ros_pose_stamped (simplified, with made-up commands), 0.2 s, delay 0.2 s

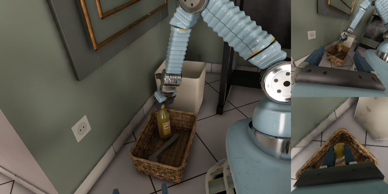R 440 -469 212, 27 -34 -90, -78 -63 0, 29. L 437 105 425, 11 -99 -13, -99 -12 6, 94. Camera 347 327 837, 17 -80 -57, -99 -11 -13
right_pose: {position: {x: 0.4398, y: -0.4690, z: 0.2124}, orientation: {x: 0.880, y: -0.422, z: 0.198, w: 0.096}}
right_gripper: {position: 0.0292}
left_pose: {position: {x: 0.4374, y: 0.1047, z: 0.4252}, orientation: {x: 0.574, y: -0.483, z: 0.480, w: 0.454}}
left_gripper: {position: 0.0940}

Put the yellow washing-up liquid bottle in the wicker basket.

right_pose: {position: {x: 0.4390, y: -0.4698, z: 0.2073}, orientation: {x: 0.880, y: -0.422, z: 0.197, w: 0.095}}
right_gripper: {position: 0.0000}
left_pose: {position: {x: 0.4373, y: 0.1048, z: 0.4252}, orientation: {x: 0.573, y: -0.483, z: 0.481, w: 0.454}}
